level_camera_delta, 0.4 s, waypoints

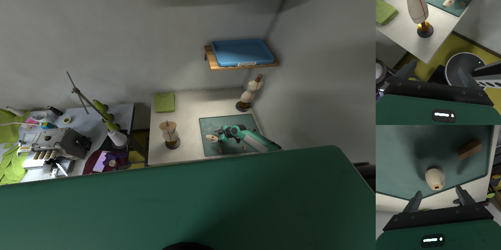R 187 859 390, -53 83 18, -31 0 -95, 88. L -293 709 95, 49 74 46, 53 16 -83, 110. Base. Camera 916, -1 87 50, 100 1 0

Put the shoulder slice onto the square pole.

R498504502500500500492 L500500500 B500500500
